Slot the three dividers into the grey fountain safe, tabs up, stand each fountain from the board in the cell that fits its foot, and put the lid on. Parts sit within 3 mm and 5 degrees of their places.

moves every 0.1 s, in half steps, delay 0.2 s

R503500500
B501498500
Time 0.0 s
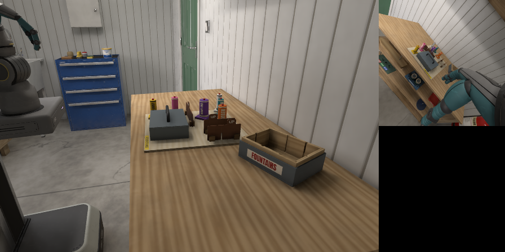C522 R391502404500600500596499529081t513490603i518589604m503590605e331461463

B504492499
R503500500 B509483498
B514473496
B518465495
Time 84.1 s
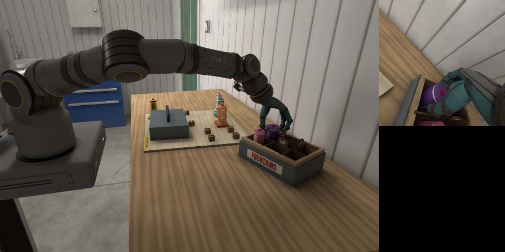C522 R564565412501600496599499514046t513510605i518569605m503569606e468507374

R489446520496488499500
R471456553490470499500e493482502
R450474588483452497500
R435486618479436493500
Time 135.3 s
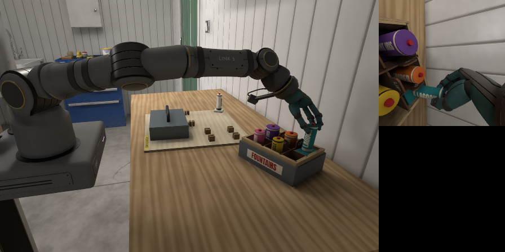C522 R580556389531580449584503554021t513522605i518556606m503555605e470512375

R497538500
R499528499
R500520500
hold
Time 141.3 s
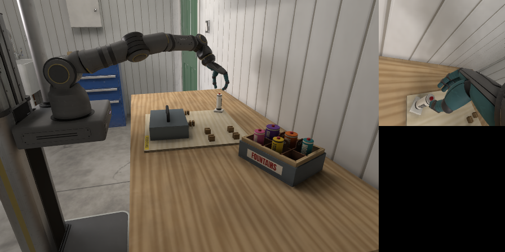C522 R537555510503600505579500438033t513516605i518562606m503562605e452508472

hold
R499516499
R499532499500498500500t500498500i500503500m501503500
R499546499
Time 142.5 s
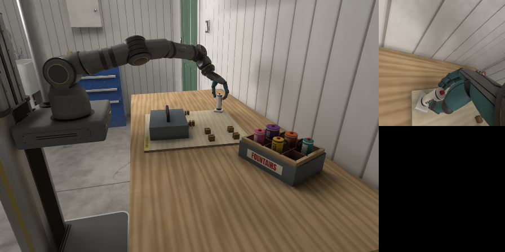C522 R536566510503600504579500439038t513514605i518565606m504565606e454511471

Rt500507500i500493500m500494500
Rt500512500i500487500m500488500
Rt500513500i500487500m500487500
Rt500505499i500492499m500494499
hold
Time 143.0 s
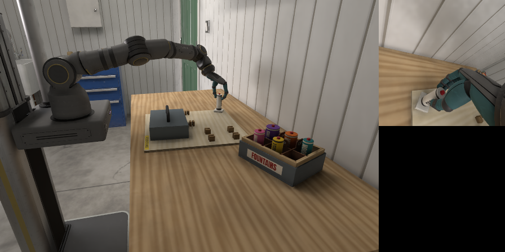C522 R536566511503600504579500439022t513522605i518556606m504557606e454512471

Rt500506498i500494498m500498499
R500488497t501508498
R500468494500498500500
R507450473501488499500
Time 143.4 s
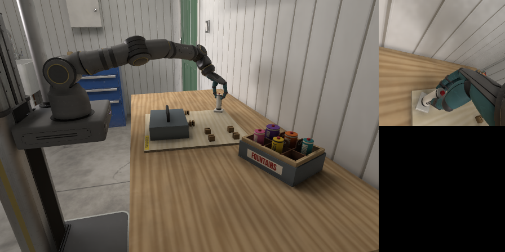C522 R536566511503600504579500439019t512522605i518553606m504554605e454512471

R516440438504472496500e501448409
R525440399506456494500
R529442372507446493500
R532444361508440491500
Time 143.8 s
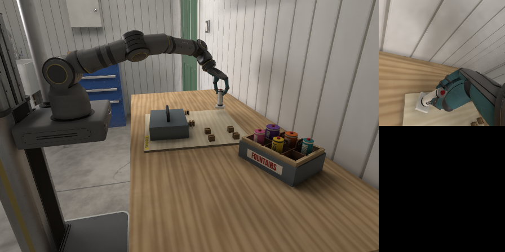C522 R538559506504600506584500445018t513523604i518553606m504554605e453507466

R532446358510438493500e465476352
R535446358511436494500e470506368
R535444358511436494500e473528384
R536444359513438493500e483546408
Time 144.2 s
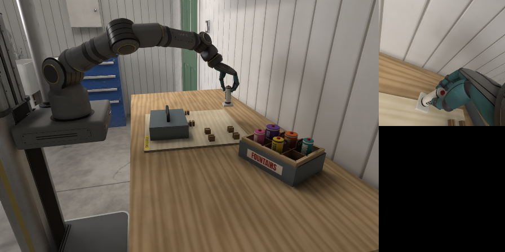C522 R543550485505599511597498475018t513523604i518553606m504554605e450499442

R536446362513440496500e496556443
R532454378511448497500e508558477
R525464402508456497500
R516480435506470497500
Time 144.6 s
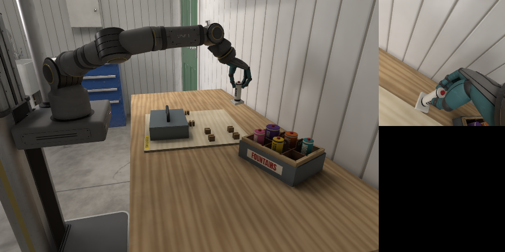C522 R548541463503598519600495508018t513523604i518553606m504554605e447504426

R507490465
hold
R500498497500498500500
hold
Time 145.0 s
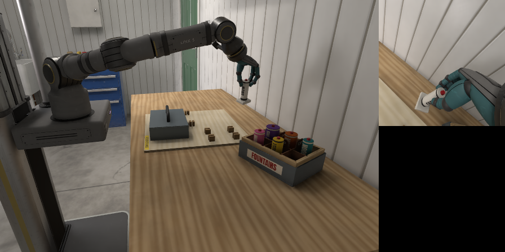C522 R551538452501597523597493524018t513523604i518553606m504554605e449510427

hold
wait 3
R499498501
hold
R499498501
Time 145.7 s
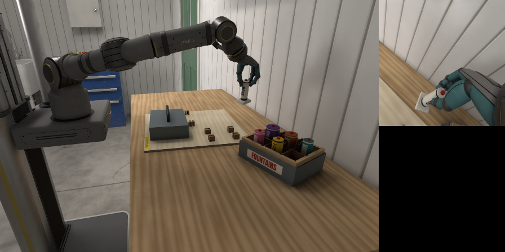C522 R551538452501597523597493525018t513523604i518553606m504554605e449511427

Rt502506499i499495499
hold
hold
B500497500
B500490500
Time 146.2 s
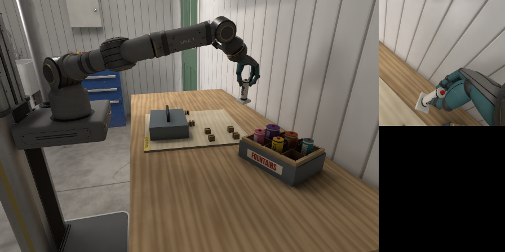C522 R551538452501597523597493525018t513522605i518553606m504554605e449510427

B500478500
B500465500
R501500496 B500453500
B500444500
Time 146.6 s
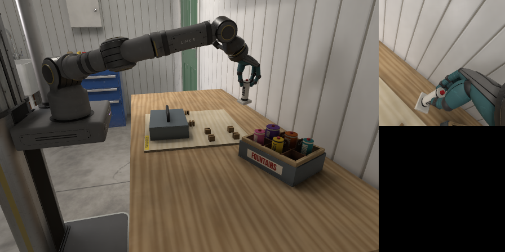C522 R551538449501597523597493525018t514522605i518553606m504554605e450510424

B501437501
B501431501
B501428501
B500428500
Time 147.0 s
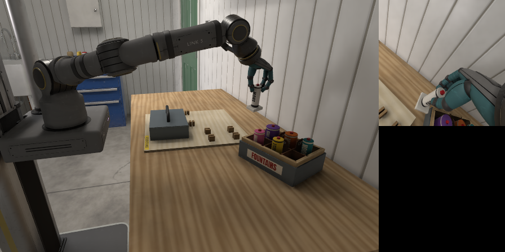C522 R556538429501597523597493525018t514522605i518553606m504554605e455510403

B500430500
B500435500
B500441500
B500450500
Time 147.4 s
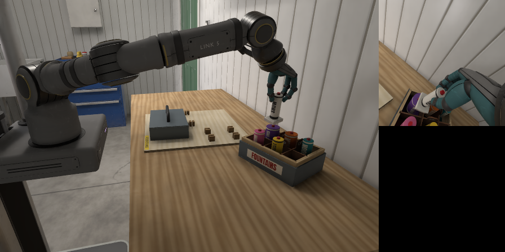C522 R562538401501597523597493525018t514522605i518553606m504554605e461510376

Rt500507498 B500460500
B500472500
B500485500
hold
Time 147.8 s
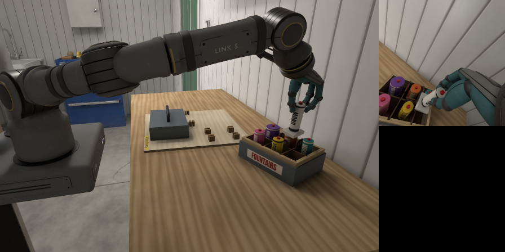C522 R567538381501597523597493525018t513522605i518553606m504554605e465510356

hold
hold
hold
hold
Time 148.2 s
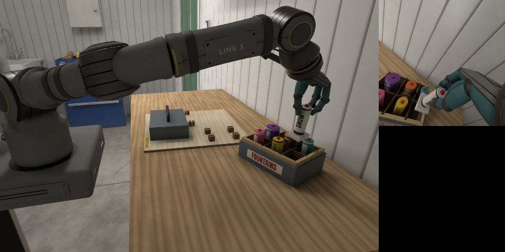C522 R568538378501597523597493525018t513523604i518553606m504554605e466510352

hold
R497518500501500496500
R496534501503498494500
R493550502504498493500
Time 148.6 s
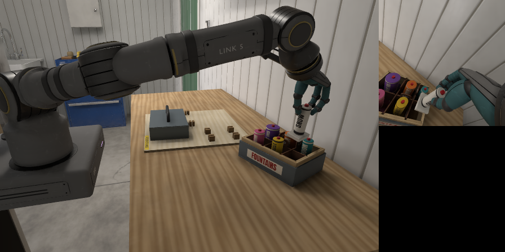C522 R568538377501597523597493525018t513523604i518553606m504554605e466510352

R493548502504496493500
R493534502
hold
R497506500501500499500
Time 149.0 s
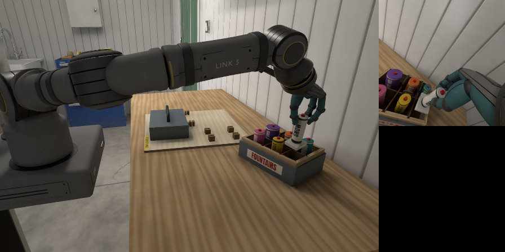C522 R567545378504597525596489526018t513523604i518553606m504554605e464513347

hold
hold
hold
R501504501
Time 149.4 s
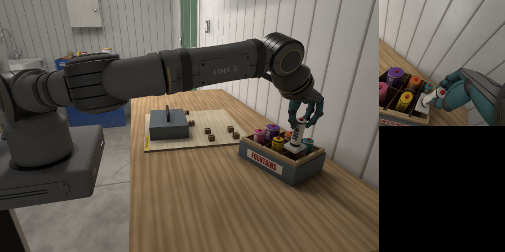C522 R567546378505597525596488526018t513523604i518553606m504554605e463514344

R503510500t500506499
R504514501
R503516500
R501516501
R500518500
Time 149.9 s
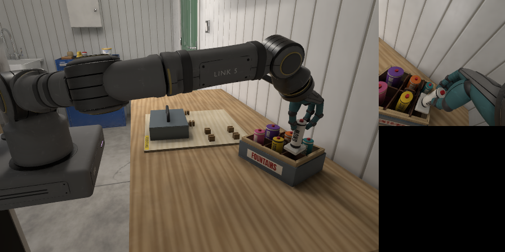C522 R567548378505597525596488526018t513522604i518553606m504554605e463515345

R499514496
R498510493
R498504490
R498502490
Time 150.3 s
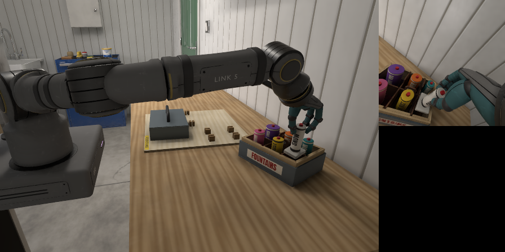C522 R567550378505597525596488526018t512522604i518553606m504554605e463516344

R497504492
R499508496
R500512500496500499500
R502516507490500502500
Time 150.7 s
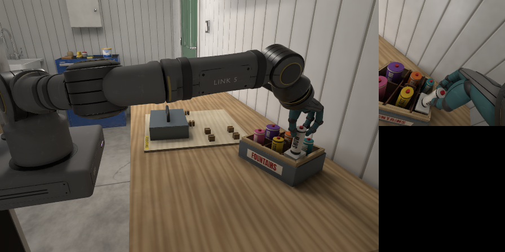C522 R567551376505597525596488526018t512522604i518553606m504554605e463516344

R503526520479500502500
R505536530469500503500
R503546528472500503500e516500527
R502548518479500502500e513504518
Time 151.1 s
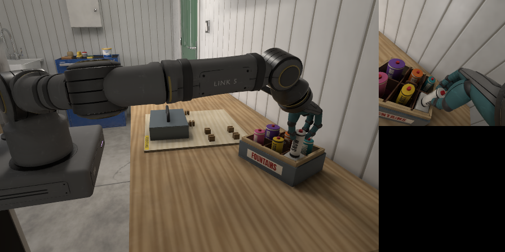C522 R567554377505598521596490526018t512522604i518553606m504554605e463516344

R500544508e507512507
R500536503e504512501
R500528500
R500520500
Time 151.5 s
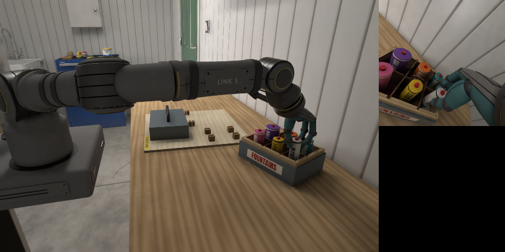C522 R567561380503600508596495528018t512522604i518553606m504554605e465516348

hold
hold
hold
R500502500t501503499i500497499m500499499
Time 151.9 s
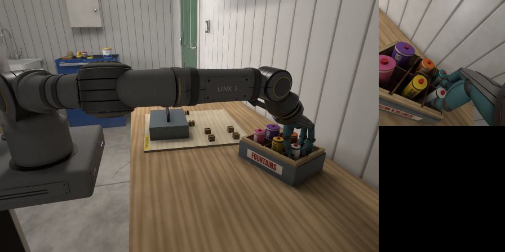C522 R567565380503600508596495528018t512522604i518553606m504554605e465518347

Rt500499500i500499500m500499500
Ri500501500m500501500
Rt500498500i500502500m500502500
Rt500498500i500503500m500503500
Rt500497500i500503500m500503500
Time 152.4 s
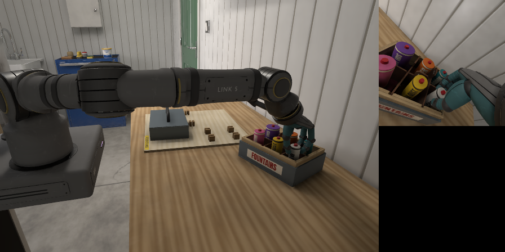C522 R567565380503600508596495528020t512521604i518554606m504554605e466518348

Rt500496500i500507499m500505500
Rt500498500i500505499
hold
hold
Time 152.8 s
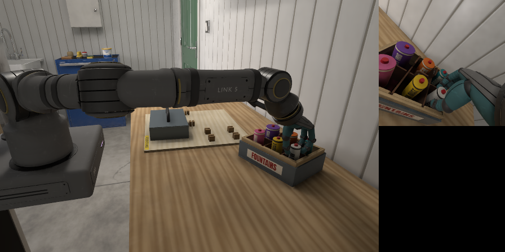C522 R567566380503600508596495528027t512518604i518558606m504558605e466518348

R500490500
R500476500
R499454501i500499500
R497434503
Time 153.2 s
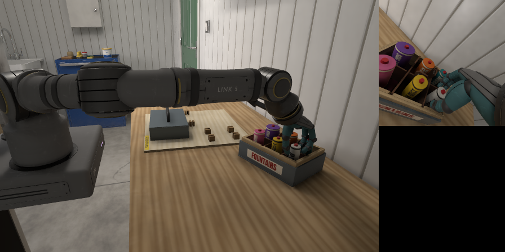C522 R567565380503600508596495528031t512517604i518561605m504561605e465518348

R479432522500502500500
R447444549499504499500e468446472
R414466578499506496500
R390484596498506493500
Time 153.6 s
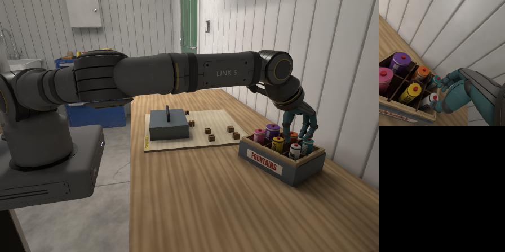C522 R566556382503600508596495527030t512517604i518560605m504561605e465513348

R379496605500506494500e447418480
R376502608500506494500e453420496
R377502609500506494500e461426512
R377502609500506494500e468430525
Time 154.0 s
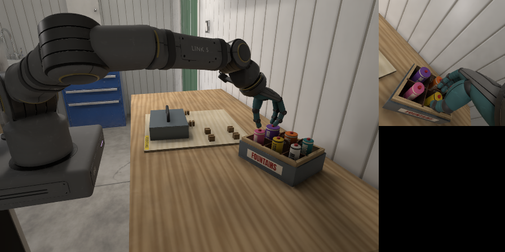C522 R550553397508600507597491524030t512517604i518560605m504561605e457501343

R379502611500506494500e475436534
R377502609499506496500e484444543
R379500611499506496500e491452550
R379500608499506496500e498460557
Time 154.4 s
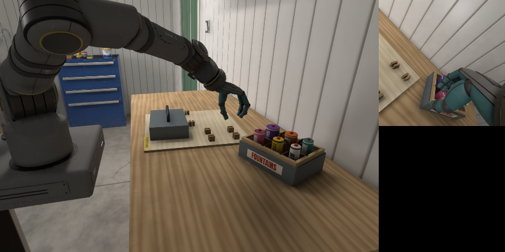C522 R530553414511599506597488520030t512517604i518560605m504561605e451490345

R380498609500506494500e504466565
R380500609500506494500e510470573
R379500608500506494500e513474585
R379500608500506494500e514480595
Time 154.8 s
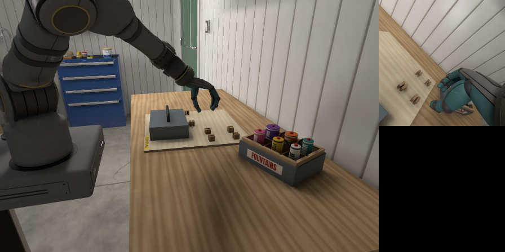C522 R511553432514599504597485517030t512517604i518560605m504561605e450483354

R381498605500506494500e513486602
R388498601499506496500e512494606
R402500586499504496500e509500597
R423500568499504496500e505502581
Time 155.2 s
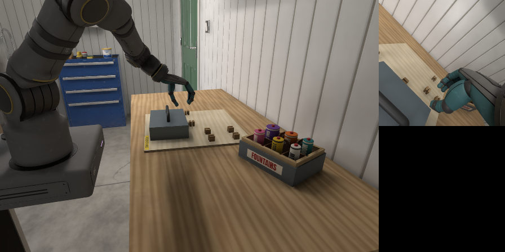C522 R492553449518598503597482514030t512517604i518560605m504561605e453479368

R448500545
hold
R489500509
R499498501
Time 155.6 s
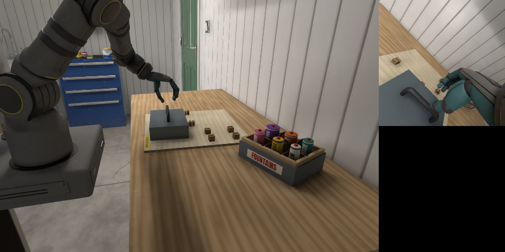C522 R480553460521598502597479512030t512517604i518560605m504561605e454479382

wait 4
R503500497
hold
hold
hold
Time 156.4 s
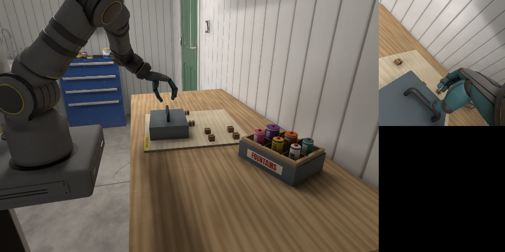C522 R479553461520598502597480512030t512517604i518560605m504561605e454479383

hold
R500516497
R500532494
R500546494
R499548496
